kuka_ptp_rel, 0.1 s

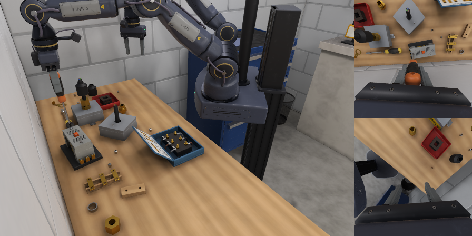R joints -8 46 37 81 -42 79 144, 481 1 1077, 0 0 -100, 100 0 0, 62. L joints 6 47 -39 40 11 88 3, 578 467 1100, 0 0 -100, -56 83 0, 32. Torso joints 578. Base. Camera 68 1092 1425, 16 -83 -53, -98 -19 0

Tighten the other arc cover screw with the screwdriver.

L: PTP_REL {A1 -0.41, A2 0.28, A3 -1.64, A4 0.10, A5 1.29, A6 0.03, A7 11.36}
L: GRIP(0.2)
